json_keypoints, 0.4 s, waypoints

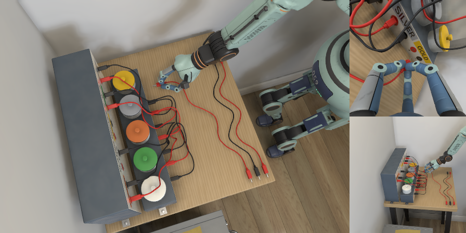R 624 -81 62, 77 -2 -64, 30 -87 39, 3, tips 0 -13 145, 2 1 141, -11 7 146. Camera 668 385 1026, -6 -33 -94, -97 22 -2
{"arm": {"points": [531.8, -79.1, 138.6, 620.9, -71.2, 57.7, 627.8, -91.1, 66.6], "thumb": [0.0, -12.8, 145.5], "index": [2.1, 1.1, 140.5], "middle": [-11.3, 6.8, 146.1]}}

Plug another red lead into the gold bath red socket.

{"arm": {"points": [549.9, -77.7, 123.2, 639.8, -70.6, 43.3, 645.8, -88.1, 51.0], "thumb": [0.0, -4.8, 141.5], "index": [4.1, 1.1, 141.6], "middle": [-3.3, -3.3, 140.1]}}
